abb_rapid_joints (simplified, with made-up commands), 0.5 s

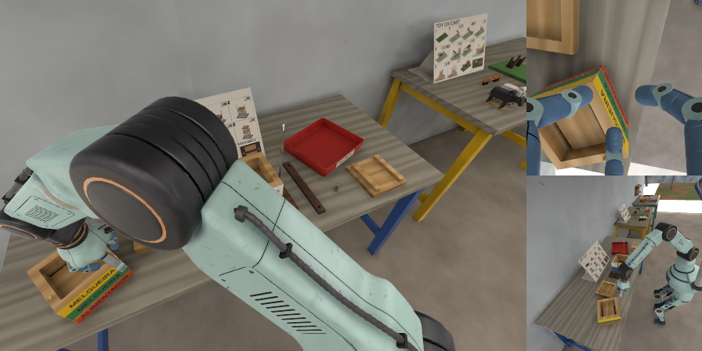R joints -38 37 84 -15 50 -102, 468 335 930, 12 -6 -99, -85 51 -13, 47, tips 0 -32 146, 27 15 146, -27 16 146. Torso joints 272. Base. Camera 40 167 1521, 57 -37 -74, -54 -84 0
MoveAbsJ [-37.8,37.1,84.5,-15.3,49.5,-101.8], v10, fine, tool0;
g_MoveTo 46.9;
Set_thumb [0.0,-31.5,146.3];
Set_index [27.3,15.3,146.1];
Set_middle [-27.4,15.7,146.3];
Set_torso [272.3];
Set_base [0.0,0.0,0.0];

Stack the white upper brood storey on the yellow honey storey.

MoveAbsJ [-23.6,26.8,97.7,-9.4,46.8,-108.3], v300, fine, tool0;
g_MoveTo 47.1;
Set_thumb [0.0,-31.5,146.4];
Set_index [27.9,16.1,146.0];
Set_middle [-27.5,16.0,146.3];
Set_base [0.1,0.0,0.0];
